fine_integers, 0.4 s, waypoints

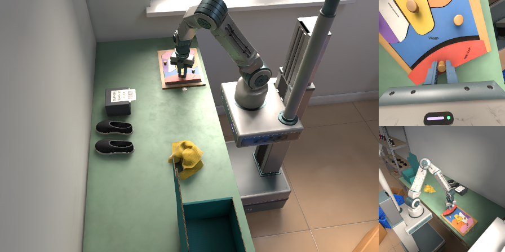R 350 -223 856, 0 1 -100, -91 41 0, 17. Base. Camera 535 1014 1936, -12 -63 -77, -99 16 1
34981,-22308,85604,-16997,26340,60,1664,0,0,0

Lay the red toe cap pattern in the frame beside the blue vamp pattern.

34754,-22868,84639,-16701,26579,49,0,-10,0,5
